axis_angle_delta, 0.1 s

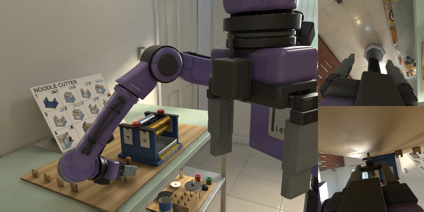R 432 -379 54, -76 -47 -46, 53 -85 0, 56. L 462 158 317, 0 0 -100, 0 -100 0, 94. Base. Camera 673 349 456, -44 -86 -26, -89 46 -4

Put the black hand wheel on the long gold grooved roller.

right position: -2.3 -1.5 5.9; rotation: 0.60 -0.79 -0.10 10.0; gripper: 4.6
left position: -0.1 0.0 0.0; rotation: -0.02 -1.00 -0.05 0.1
base: 0.0 0.0 0.0
